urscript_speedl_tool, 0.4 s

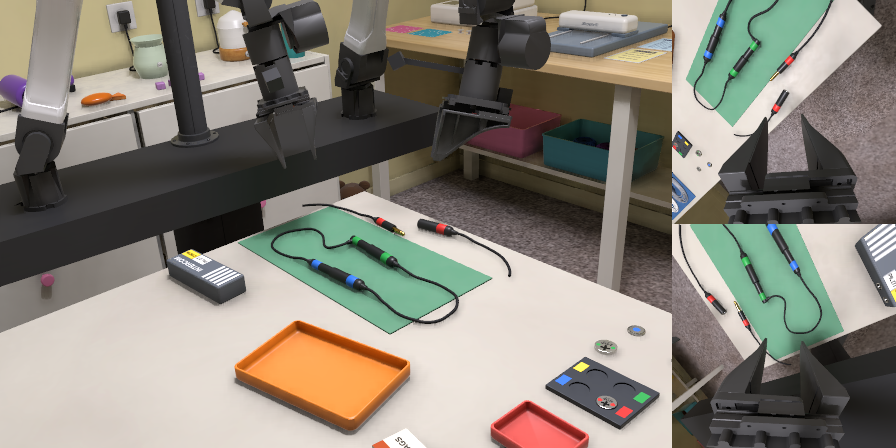R -86 362 1015, 21 97 -13, -98 21 -5, 45. L 128 381 1042, -24 94 -24, 5 26 97, 45. Camera 1259, -3 43 90, 100 8 0

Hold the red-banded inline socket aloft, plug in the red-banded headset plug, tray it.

speedl(in_tool([-0.046, -0.140, 0.134, -0.22, 0.26, -1.26]), a=5) # right
rq_move(102) # right
speedl(in_tool([-0.045, -0.069, 0.135, -0.29, -0.11, 1.28]), a=5) # left
rq_move(102) # left
